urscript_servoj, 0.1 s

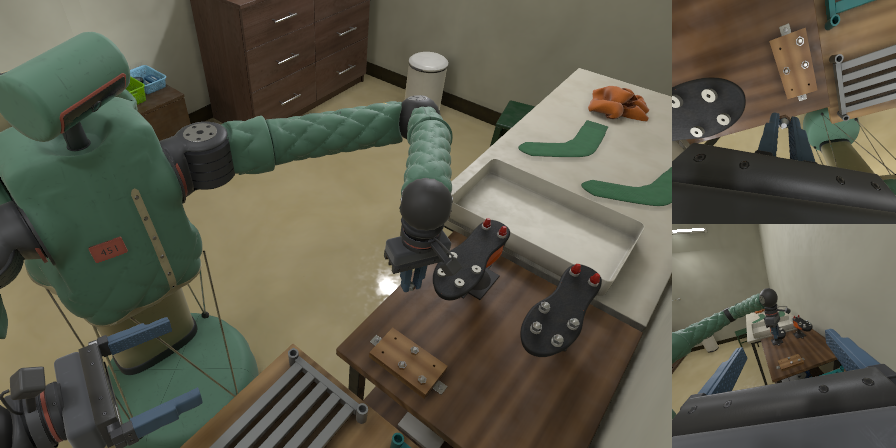R joints 52 35 -17 127 -80 60 -11, 621 -82 408, 17 98 -7, 98 -17 9, 110. L joints 91 69 -73 121 -81 104 30, 629 371 195, 0 0 -100, -39 -92 0, 15. Torso joints 492. Camera 969 -133 928, -54 48 -70, 66 75 1
servoj([0.9149, 0.6084, -0.2948, 2.2144, -1.4050, 1.0481, -0.1953]) # right
rq_move(0) # right
servoj([1.5828, 1.1961, -1.2779, 2.1033, -1.4190, 1.8217, 0.5207]) # left
rq_move(221) # left
set_torso([0.492])

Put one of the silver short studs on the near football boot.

servoj([0.9112, 0.6086, -0.2953, 2.2143, -1.4051, 1.0479, -0.1968]) # right
servoj([1.6146, 1.2237, -1.2821, 2.0833, -1.4007, 1.8427, 0.9760]) # left
rq_move(240) # left
